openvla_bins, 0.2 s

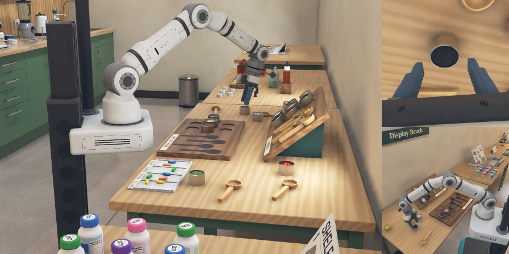R 244 -118 2267, -25 94 23, 8 26 -96, 63. Base. Camera 541, -1 -97 -26

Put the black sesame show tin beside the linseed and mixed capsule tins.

128 145 134 128 128 128 145 128 128 128
